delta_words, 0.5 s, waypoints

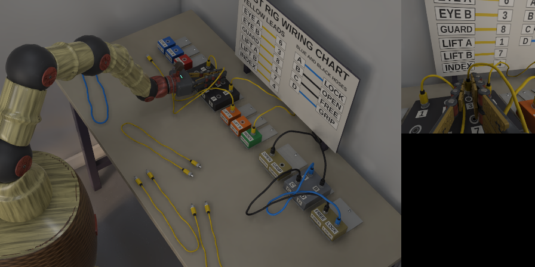R 77 1416 1418, 91 13 39, 39 -2 -92, 13. Base. Camera 1502, 1 78 63, 100 -1 0

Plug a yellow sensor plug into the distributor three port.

R right 1 down 13 tipaway 1 close 13 B501500500
